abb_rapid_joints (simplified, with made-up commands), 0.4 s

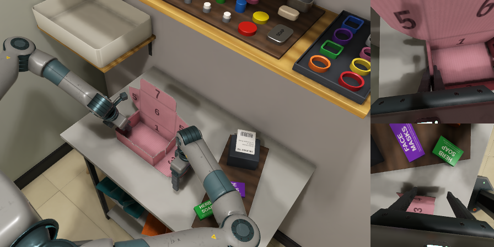R joints 78 41 -86 106 -100 89 -24, 586 -208 59, 1 0 -100, -100 2 -1, 100. L joints 88 35 -109 115 -126 71 -90, 628 148 31, 42 1 -91, 0 -100 -1, 9. Torso joints 681. Base. Camera 88 -530 1142, 51 35 -78, 62 -78 6
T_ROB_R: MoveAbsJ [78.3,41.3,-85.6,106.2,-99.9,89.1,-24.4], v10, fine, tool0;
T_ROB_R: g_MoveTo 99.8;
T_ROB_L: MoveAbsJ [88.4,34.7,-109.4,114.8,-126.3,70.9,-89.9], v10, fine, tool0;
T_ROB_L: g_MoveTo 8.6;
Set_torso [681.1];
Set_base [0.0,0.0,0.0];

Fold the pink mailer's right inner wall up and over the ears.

T_ROB_R: MoveAbsJ [75.8,35.6,-86.8,103.6,-102.7,87.5,-21.9], v150, fine, tool0;
T_ROB_L: MoveAbsJ [88.1,34.7,-109.4,114.8,-127.0,70.3,-89.9], v10, fine, tool0;
T_ROB_L: g_MoveTo 0.0;
